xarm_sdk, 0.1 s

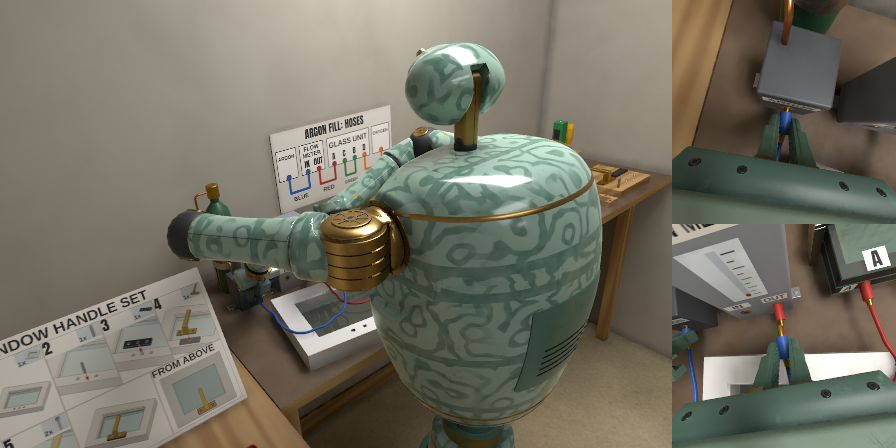R 515 31 106, 50 0 -87, 1 -100 0, 14. L 571 214 53, 49 0 -87, 1 -100 0, 14. Base. Camera -459 596 749, 76 -49 -43, -58 -81 -9
right.set_servo_cartesian([515.3, 31.0, 105.7, 180.0, -29.9, 0.6])
right.set_gripper_position(106)
left.set_servo_cartesian([571.1, 213.7, 53.4, 179.8, -29.3, 0.8])
left.set_gripper_position(107)
base.move(0.0, 0.0, 0.0)

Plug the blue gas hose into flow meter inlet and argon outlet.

right.set_servo_cartesian([517.1, 31.1, 104.6, 180.0, -29.7, 0.6])
right.set_gripper_position(0)
left.set_servo_cartesian([587.3, 214.3, 53.9, 179.9, -30.4, 0.7])
left.set_gripper_position(3)
base.move(-0.1, 0.0, 0.0)
